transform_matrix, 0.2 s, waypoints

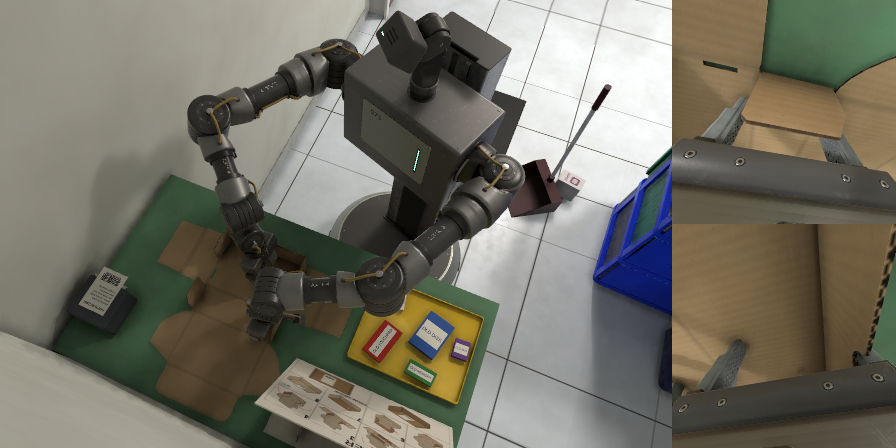R 533 -75 15, -4 15 -99, -93 -36 -2, 100. L 643 27 17, 8 -20 -98, 93 37 0, 82. Base. Camera 745 414 1310, -31 -31 -90, -70 71 -1
right matrix: 0.360 -0.932 -0.042 0.533 -0.920 -0.362 0.153 -0.075 -0.158 -0.016 -0.987 0.015; gripper: 0.100
left matrix: -0.362 0.929 0.077 0.643 0.908 0.370 -0.196 0.027 -0.210 -0.001 -0.978 0.017; gripper: 0.082
base: 0.000 0.000 0.000

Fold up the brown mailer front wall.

right matrix: 0.356 -0.933 -0.058 0.534 -0.921 -0.360 0.148 -0.076 -0.159 0.001 -0.987 0.008
left matrix: -0.357 0.932 0.056 0.642 0.920 0.362 -0.149 0.035 -0.159 -0.001 -0.987 0.045
